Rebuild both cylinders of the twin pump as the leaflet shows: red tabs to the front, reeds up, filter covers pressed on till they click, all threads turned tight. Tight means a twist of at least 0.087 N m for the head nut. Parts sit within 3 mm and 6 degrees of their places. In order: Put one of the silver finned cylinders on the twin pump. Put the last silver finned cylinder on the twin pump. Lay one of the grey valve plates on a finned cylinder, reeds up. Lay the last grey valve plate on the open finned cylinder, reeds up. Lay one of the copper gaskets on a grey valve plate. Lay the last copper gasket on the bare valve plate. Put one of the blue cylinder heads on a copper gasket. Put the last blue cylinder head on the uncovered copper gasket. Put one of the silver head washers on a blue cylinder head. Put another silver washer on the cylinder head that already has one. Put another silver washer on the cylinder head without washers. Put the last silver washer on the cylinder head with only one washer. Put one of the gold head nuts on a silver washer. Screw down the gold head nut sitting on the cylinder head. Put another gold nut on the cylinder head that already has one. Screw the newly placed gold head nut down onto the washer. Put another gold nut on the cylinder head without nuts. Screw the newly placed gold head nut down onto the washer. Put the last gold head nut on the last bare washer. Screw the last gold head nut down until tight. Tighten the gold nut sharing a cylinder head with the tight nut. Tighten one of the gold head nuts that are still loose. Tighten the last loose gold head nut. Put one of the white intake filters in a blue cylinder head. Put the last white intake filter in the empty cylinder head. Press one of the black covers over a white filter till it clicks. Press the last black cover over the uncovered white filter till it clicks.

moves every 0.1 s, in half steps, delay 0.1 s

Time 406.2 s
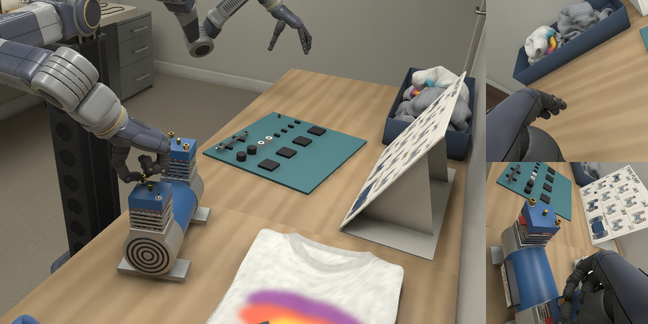C529 R463615430500600500581500559000t518535606i519556609m507544570r490540563l478539556e382571455 L543616645500600500401500516096t515512623i521394624m504394625r487393622l472396602e467619671

Rt502499499i500502499
Rt502498499i499505500
Rt501497499
Rt497498500i502503500
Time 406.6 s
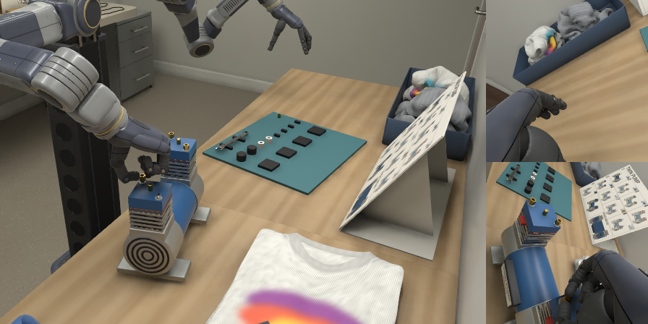C529 R463615430500600500581500559004t520533605i518560609m507544571r490540563l478539556e382571455 L543616645500600500401500516096t515512623i521394624m504394625r487393622l472396602e467619671

Rt492500500i506500500
Rt489502500i509497499
Rt491502500i508496500
Rt496503500i503495499
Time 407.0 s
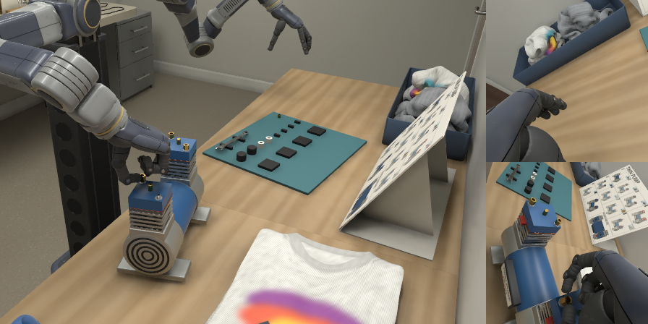C529 R463615430500600500581500559002t509534606i527558608m507544571r490540563l478539556e382571455 L543616645500600500401500516096t515512623i521394624m504394625r487393622l472396602e467619671

Rt502506499i498494499
Rt505508499i495492498
Rt506506499i496494498
hold
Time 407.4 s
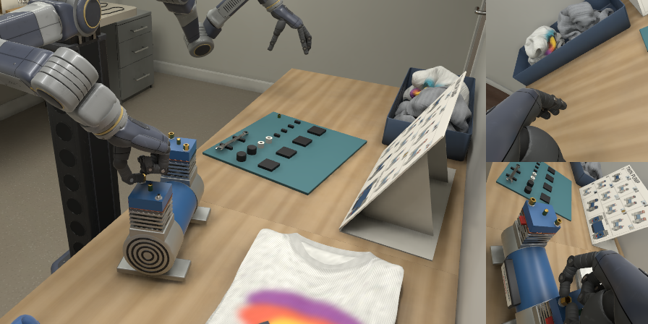C529 R463615430500600500581500559000t510538606i525553608m507544571r490540563l478539556e382571455 L543616645500600500401500516096t515512623i521394624m504394625r487393622l472396602e467619671

Rt506504498i497496497
Rt506504497
Rt507504497i496496497
Ri496496497
